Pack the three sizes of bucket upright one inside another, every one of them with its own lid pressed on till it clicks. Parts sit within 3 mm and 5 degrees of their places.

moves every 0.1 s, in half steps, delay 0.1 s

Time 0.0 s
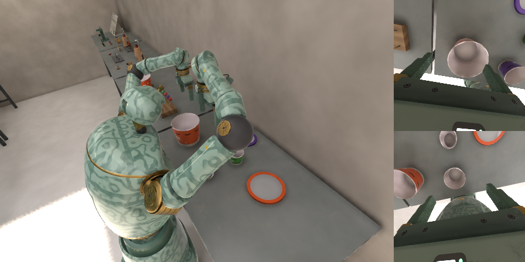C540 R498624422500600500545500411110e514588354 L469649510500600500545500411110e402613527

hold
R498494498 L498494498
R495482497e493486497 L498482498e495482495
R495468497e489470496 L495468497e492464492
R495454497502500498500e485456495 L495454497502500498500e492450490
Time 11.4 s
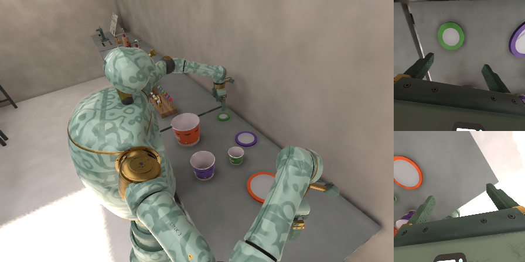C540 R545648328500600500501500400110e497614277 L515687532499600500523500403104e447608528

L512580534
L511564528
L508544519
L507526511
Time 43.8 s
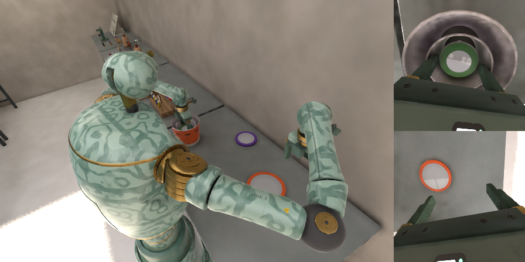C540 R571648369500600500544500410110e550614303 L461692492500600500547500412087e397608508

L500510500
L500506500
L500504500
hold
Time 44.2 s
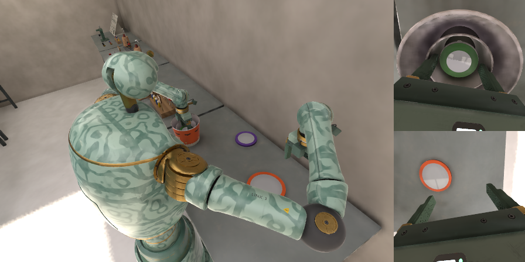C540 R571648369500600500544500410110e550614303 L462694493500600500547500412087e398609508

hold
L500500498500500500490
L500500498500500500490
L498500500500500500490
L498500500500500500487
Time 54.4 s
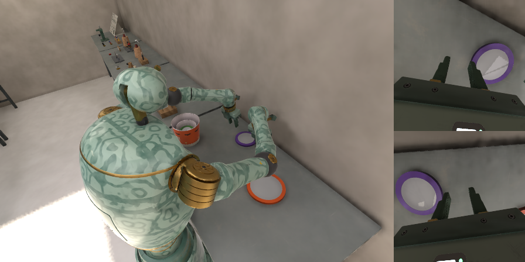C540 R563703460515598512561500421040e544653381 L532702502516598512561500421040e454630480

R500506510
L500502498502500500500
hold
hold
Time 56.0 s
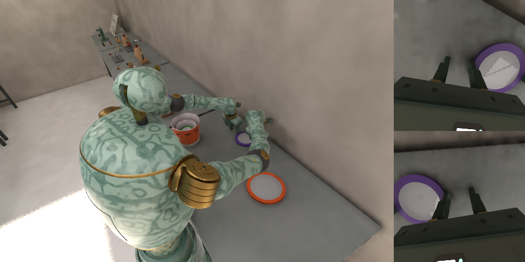C540 R562711465517598512561499421039e539654386 L533712500516598513561501421039e458637475

hold
R495492503 L505492493
R495482503 L505482493e497482507
R495466505 L503468493e495472513
R493452506 L503452493
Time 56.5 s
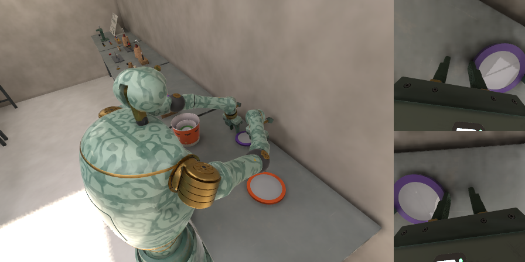C540 R562710464517598512561499421039e539654386 L533711500516598514561501421039e458635476

R493432504502498502500 L500434492
R491418504 L498418492498498498500
R485406507502494502500 L488408492498496498500
R474406510500492502500 L475406491498494498500
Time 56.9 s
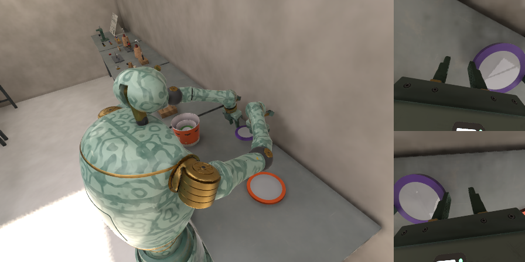C540 R562697465517598512561499421039e541650386 L533699500516598514562501421039e455627480

R456414514500490502500 L456414494498492498500
R440426518502490502500 L438426498498492498500e436438545
R426442519502490502500 L424442499498492498500
R416456519500490502500 L414456499496490501500
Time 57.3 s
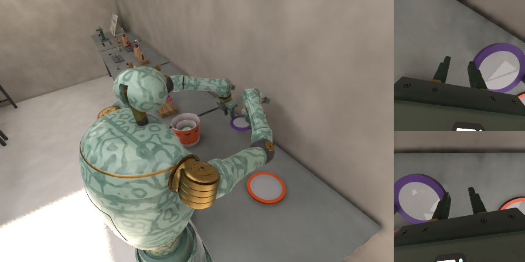C540 R554680467516598513566499425039e542644389 L524682500516598515566501425039e444615489

R408472521500488502500 L405472499496490501500
R406480521502488502500 L403482499496490501500
R402486520503488503500 L402486500498488498500
R402486520503488503500 L402486500498488498500
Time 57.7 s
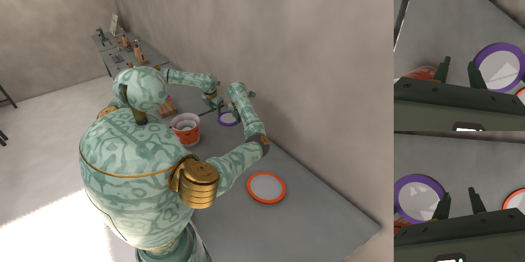C540 R538674470516598514571499430039e539641393 L504675501514598516571501430039e426607497

R404486522500488502500 L402488500498490500500
R404486522500488502500 L402488500496490501500
R404486520503488503500 L404488501496488501500
R402486518503488503500 L404488501498488500500
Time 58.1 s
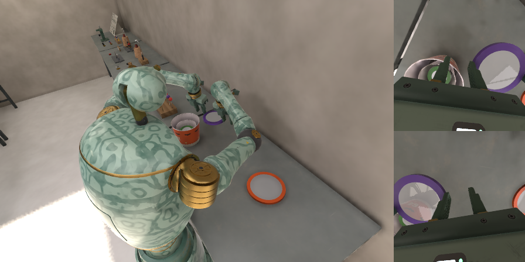C540 R519671474515598515577498436039e532639400 L484673502513598517577501436039e406605501

R402486520502488502500 L402488500498490500500
R402486520500488502500 L402488500498490498500
R402490518501490504500 L404492501498492498500
R405494517503490503500 L408494502498492500500
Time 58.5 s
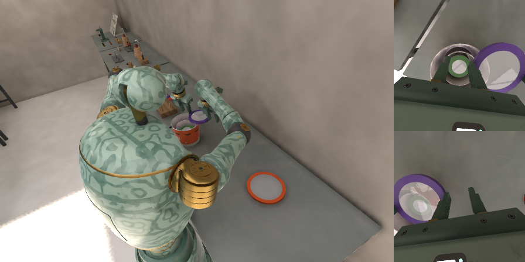C540 R501669478513598516581498442039e523636406 L463670503512598518582500442039e385606500

R417500515503492503500e448504522 L420502502498494500500
R433506511502494502500 L436508500498494500500
R452512507500496502500 L461514499
R472514502 L481516498
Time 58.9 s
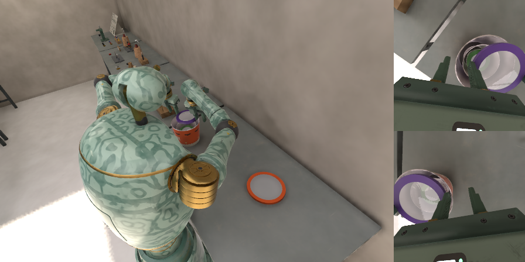C540 R485669481512598517584499446039e513636411 L446671504511598518584501446039e368610495

R486510501 L493510497
hold
hold
L503498495
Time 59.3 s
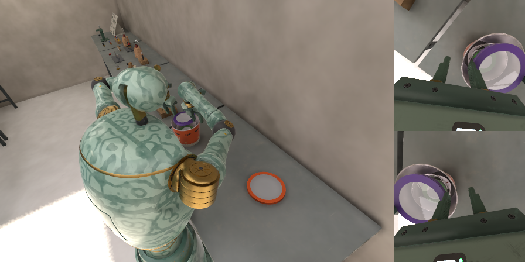C540 R482672481512598517584499447039e511636412 L443673505510598518585501447039e366612493

R494500499 L503500495
R494506499 L503506495
R496514499 L503512495
R496526501 L505524497
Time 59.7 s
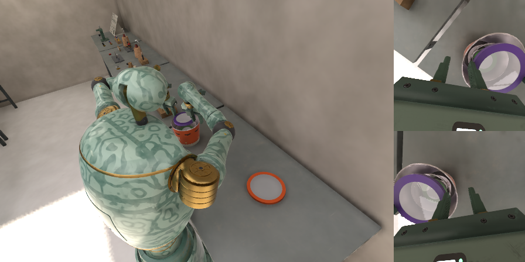C540 R482673481512598517585499447039e511637412 L443674505510598518585501447039e366612493

R496536501 L505534497
R496542499 L505540497
R496540499 L503538495
R494530499 L503530495
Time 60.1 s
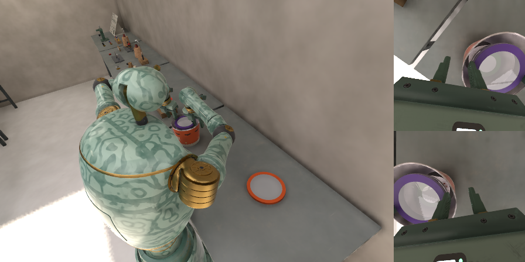C540 R482681481512598517585499447039e510641410 L443681505510598518585501447039e367614494

R494518499 L503520495
R494508499 L503510495
hold
hold
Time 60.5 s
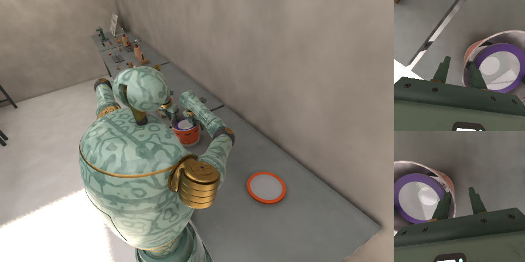C540 R482684481512598517585499447039e510644410 L443685505510598518585501447039e368615495

hold
R494502501 L503502497
R494506501 L503506497
R494506501 L503506497
R494504501 L503504497
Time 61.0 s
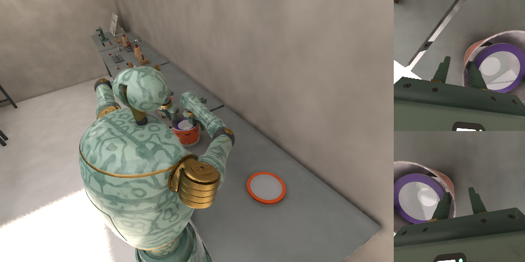C540 R482685481512598517584499447039e510644410 L443686505510598518585501447039e368615495

R494504499 L503504497
R492504500
L503502495
R494500499 L503502495
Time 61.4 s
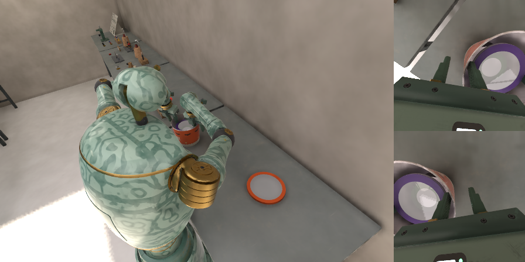C540 R482686482512598517584499447039e510645409 L443687505510598518585501447039e368616495

R494500499
hold
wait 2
R496500499 L500500498
R498498498
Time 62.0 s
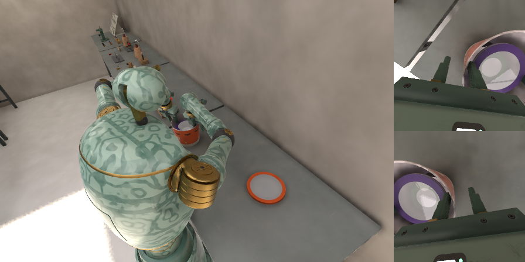C540 R482686481512598517585499447039e510645409 L443687505510598518585501447039e368616495

L498498498
R500500498
L498498500
R502498498
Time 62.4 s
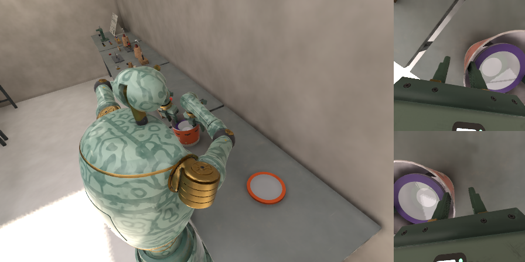C540 R482687481511598517585500447040e510645409 L443687505511598518585500447040e367616495

hold
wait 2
R500496498 L498496498
R500494498 L498494498
R500490500 L500490500
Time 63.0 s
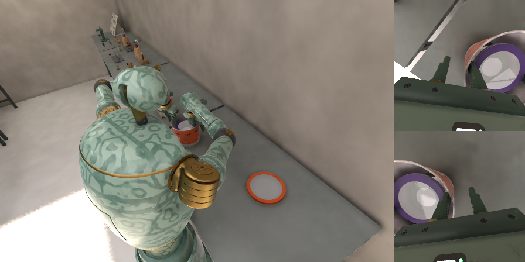C540 R482686481511598517585500447040e511645409 L443687505511598518585500447040e367616494

R500490500 L500490500
hold
hold
R500498498 L500498498
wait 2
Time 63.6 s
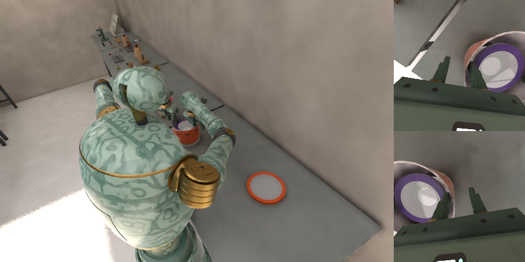C540 R482685481511598517585500447040e511644409 L443685505511598518585500447040e367616494

hold
hold
L500500498
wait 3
R495500507 L508498498
R493500514 L516496498e518488508
R491500514 L520498498
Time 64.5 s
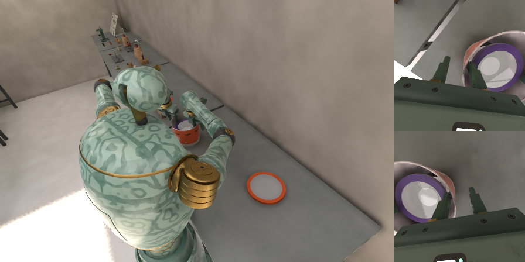C540 R482685482511598517585500447040e510644409 L444685505511598518585500447040e367616494

R492500512 L516500498
R495500507 L510502498
R498502502 L504502499
R500504500 L500504500
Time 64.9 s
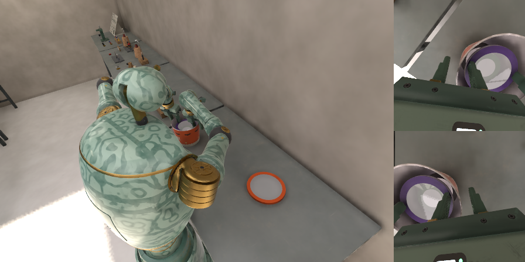C540 R481685484511598517585500447040e507643411 L447686505511598518585500447040e371614496

R500506500 L500506500
R500508500 L500508500
R500512500 L500510500
R500514500 L500514500
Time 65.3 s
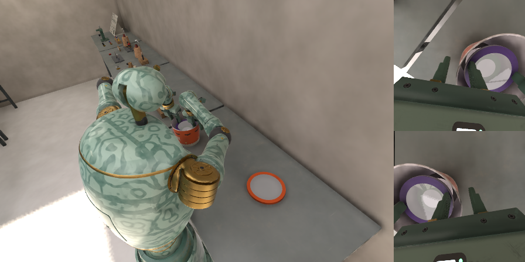C540 R481686484511598518585500447040e507643411 L447686505511598518585500447040e371614496

R500516500 L498516500
hold
hold
R500508500 L498506500
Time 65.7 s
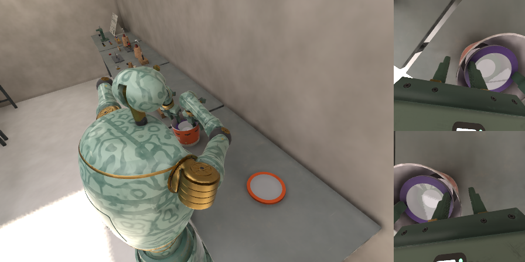C540 R481686484511598518585501447040e507643411 L447687505512598518585499447040e371614496

R500500500 L498500500
R500492500 L500492500
R500484500 L500482498
R500472498 L500470498
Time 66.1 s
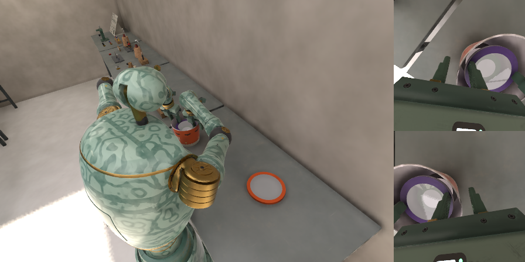C540 R481685485511598517585500447040e507643411 L447686505511598517585500447040e371614496

R500462498 L498460498
R500460498 L500456500
R500460500 L500458500
R500468500 L500466498
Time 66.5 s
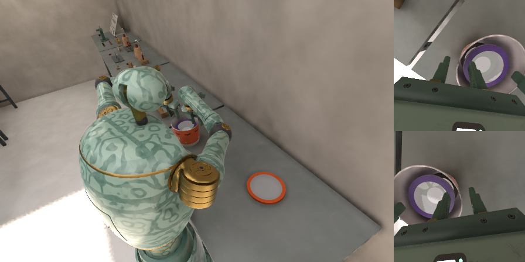C540 R481678484511598517585500447040e507640412 L447678505511598518585500447040e370612495

R500478500 L500478498
R500488498 L500488500
hold
hold
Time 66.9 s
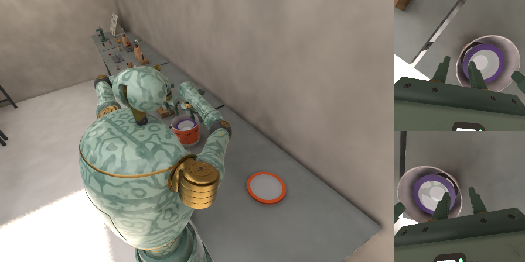C540 R481674484511598517585500447040e507637412 L447674505511598518585500447040e369611495

hold
R503492495500500500490
R510486488e523492495
R526488471e550490487
R541496454498502502500e570500474
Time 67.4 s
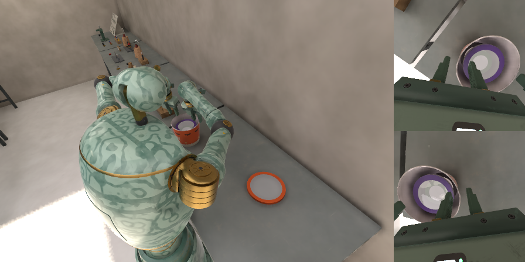C540 R482672483511598518585500447030e509636412 L446674505511598518585500447040e369611495

R556506438
R565516426497502503500 L500498498500500500490
R570524421495504503500 L500490498
R574528418e581526432 L501478496
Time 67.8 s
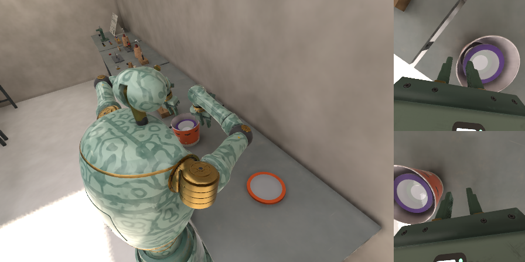C540 R494674470510598517584501446030e526638404 L447674505511598518585500447030e369611495

R574528418494504501500e574528428 L508464490
R573528416495506503500e569524423 L518454482
R573528416495506503500e564522418 L538460461498502500500
R573528416495504503500e556522413 L557474442497504503500e567456516
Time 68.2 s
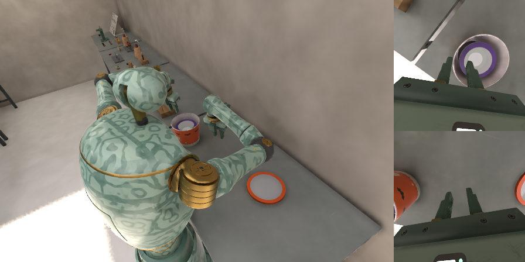C540 R509679453508599514582501443030e542643389 L449666502511598518585500447030e371608495

R574528418495504503500e550520411 L568496429497504503500
R574528418493504504500e542518406 L572512426497504503500
R572528418493504504500e534518404 L571526424497504503500
R572528418495504503500e527516404 L572530426496504501500
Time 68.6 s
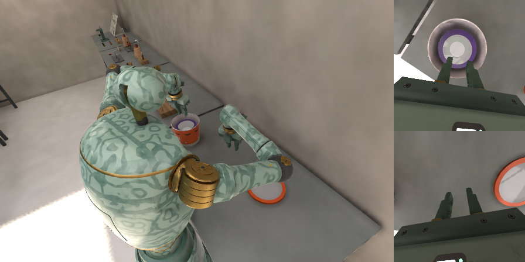C540 R525685436506599510580501441030e553648370 L463666488509598515583501444030e387600499

R572528418495506503500e523514403 L572530426494504501500
R574528418495506503500e517510402 L572530426494504501500
R572526418494504501500e509508404 L571530424495506503500
R572526418494504501500 L571530424495506503500
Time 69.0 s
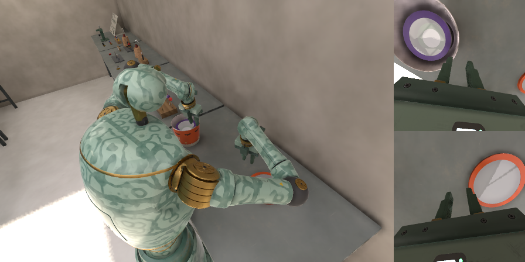C540 R540691419504600507578501438030e558651349 L478672473507599512582501442030e410598499

R570526419495504503500 L573530424494504501500
R572528418497504503500 L574530426494504501500
R572528418497504503500 L572530426494506501500
R570526419496504501500 L570530427496506501500
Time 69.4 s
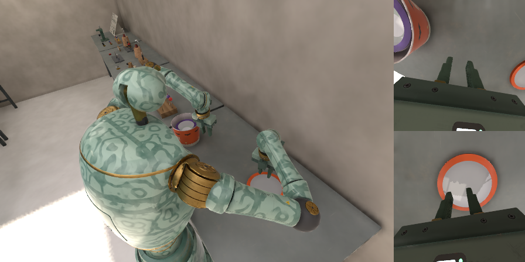C540 R555697401502600504577501436030e558650329 L494679457505600508579501439030e433600493

R570524421496504501500 L571530424496504501500
R567524423497504503500e487488441 L571530424494504501500
R557522434 L572530426494506501500
R545518447496502501500 L572530428494506501500
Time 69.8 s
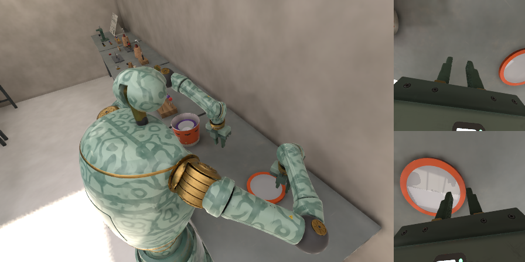C540 R570703385500600501575501433030e556647314 L509685442503600505577501436030e451605482

R533510464 L570530429496504501500
R519506477 L568534429496504501500
R510502490 L567542432496504501500
R503500495 L559546442496502501500
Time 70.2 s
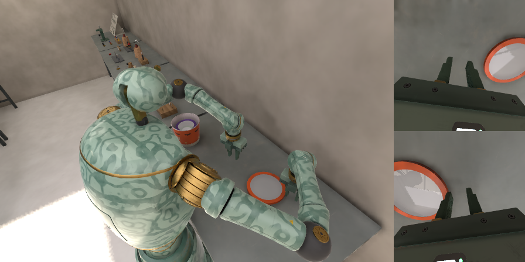C540 R576705378500600500574500433030e554645309 L523692427500600502575501434030e466614467

L544550457
L529548473498502498500
L515540486
L507528496
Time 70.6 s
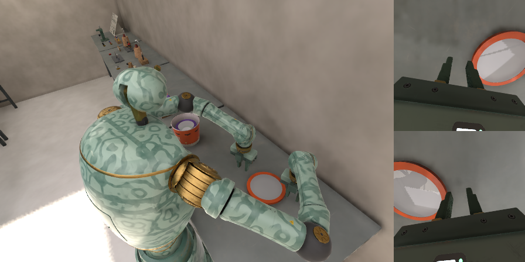C540 R577705378500600500574500433030e554645309 L532702418499600500574500433030e473624454

L502514500
hold
hold
hold
hold
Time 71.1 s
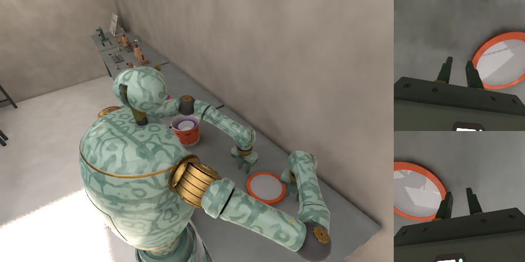C540 R577705378500600500574500433030e554645309 L532705418500600500574500433030e473627453

hold
L500498502
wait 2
L498500500
hold
R498500500
R500506500 L498508498
